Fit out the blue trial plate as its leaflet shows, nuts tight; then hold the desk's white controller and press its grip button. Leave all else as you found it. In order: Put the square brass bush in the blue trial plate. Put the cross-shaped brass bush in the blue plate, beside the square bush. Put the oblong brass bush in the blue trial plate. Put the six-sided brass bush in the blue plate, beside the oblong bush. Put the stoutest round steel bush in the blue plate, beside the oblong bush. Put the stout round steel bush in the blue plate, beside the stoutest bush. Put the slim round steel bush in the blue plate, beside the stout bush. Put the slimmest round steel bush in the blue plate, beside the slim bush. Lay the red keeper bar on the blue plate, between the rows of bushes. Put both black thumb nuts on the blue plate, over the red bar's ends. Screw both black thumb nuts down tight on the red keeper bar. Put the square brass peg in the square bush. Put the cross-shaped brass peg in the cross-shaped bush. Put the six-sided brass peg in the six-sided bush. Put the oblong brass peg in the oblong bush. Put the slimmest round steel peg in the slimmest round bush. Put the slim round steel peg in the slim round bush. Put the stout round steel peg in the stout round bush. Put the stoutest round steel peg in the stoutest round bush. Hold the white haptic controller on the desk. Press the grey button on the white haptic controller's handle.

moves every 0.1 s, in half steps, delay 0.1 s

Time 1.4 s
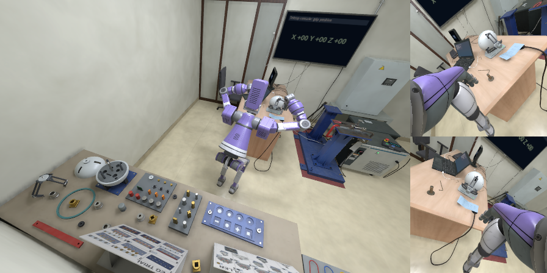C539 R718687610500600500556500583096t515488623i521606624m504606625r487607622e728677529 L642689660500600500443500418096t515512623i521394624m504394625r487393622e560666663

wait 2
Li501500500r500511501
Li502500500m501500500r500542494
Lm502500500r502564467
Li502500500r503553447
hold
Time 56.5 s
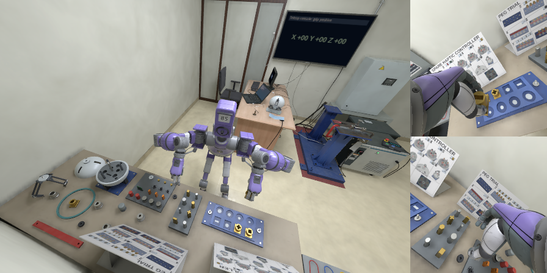C539 R468688381500600500481500402055t515512624i524581626m507582625r490540566e423675451 L568688363499600500517500598029t515475624i524432625m506431625r490457556e635676412

B509463529
B508465528
B508465528
B508466527
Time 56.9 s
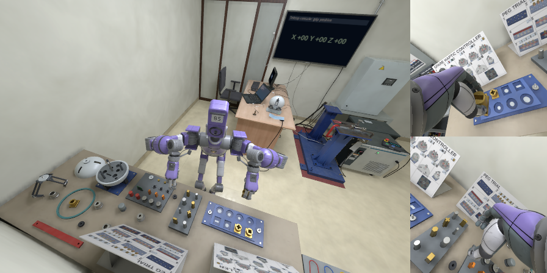C539 R463688375500600500489500401055t515512624i524581626m507582625r490540566e413675440 L565688365499600500509500600029t515475624i524432625m506431625r490457556e626676419

B507467525
B507467525
B507468525
B507470524
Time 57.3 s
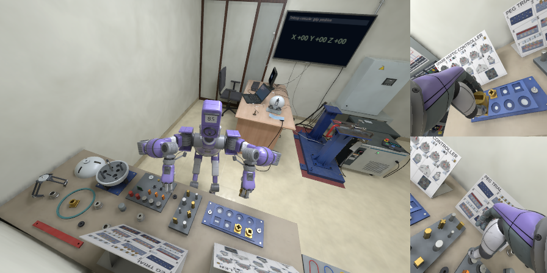C539 R459688369500600500497500400055t515512624i524581626m507582625r490540566e404675430 L561688366499600500502500600029t515475624i524432625m506431625r490457556e618676425

B507470524
B507472522
B506472522
B506473521
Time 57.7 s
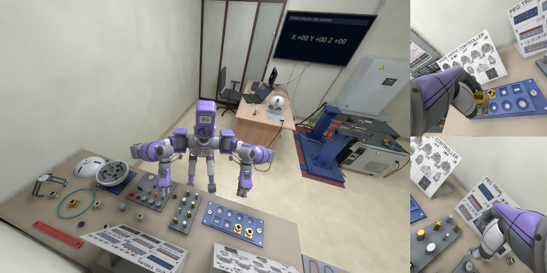C539 R455688362500600500504500400055t515512624i524581626m507582625r490540566e397675421 L557688367499600500495500600029t515475624i524432625m506431625r490457556e611676429

B506474520
B506475519
B505477518
Lt503480495i498510497 B505477518
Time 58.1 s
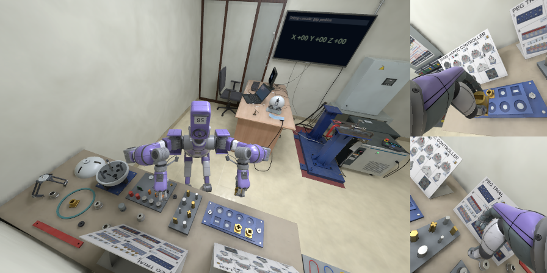C539 R453688358500600500509500400055t515512624i524581626m507582625r490540566e391675412 L554688367499600500490500599029t515475624i524432625m506431625r490457556e605676433

B505478518
B504479517
B504480516
B504482514
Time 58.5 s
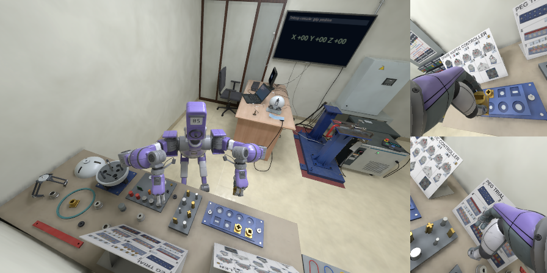C539 R451688353500600500513500401055t515512624i524581626m507582625r490540566e387675405 L552688368499600500485500599029t516475625i523432625m506431625r490457556e599676436

B504483513
B503484512
Lt500480494m500509497 B503485511
B503486511
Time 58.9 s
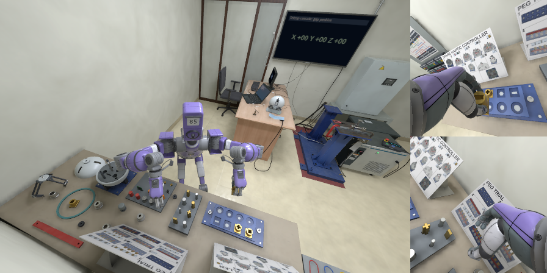C539 R450688350500600500517500401055t515512624i524581626m507582625r490540566e384675399 L550688368499600500482500598029t516475625i523432625m506431625r490457556e595676437

B503488510
B502489509
B502490508
B502491507
